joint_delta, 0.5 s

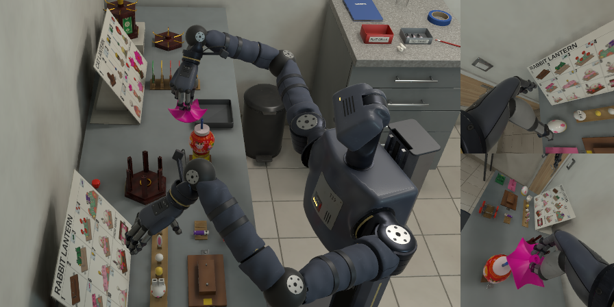R joints 74 104 -54 91 126 -90 -54, 351 -531 274, 0 1 -100, 65 76 1, 13, tips 15 32 124, 24 60 125, 6 60 125, -10 43 56, -22 41 51. L joints 99 13 -65 79 59 -101 57, 610 19 342, 0 0 -100, -100 0 0, 96, tips 15 12 123, 21 -106 124, 4 -106 125, -13 -107 122, -28 -104 102. Torso joints 631. Base. Camera 804 872 1429, -30 -67 -68, -93 35 6

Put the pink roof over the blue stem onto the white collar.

R489496479448496496443487t501510497i499496499m500496498r500500500l500500500 L500500500499500500500500
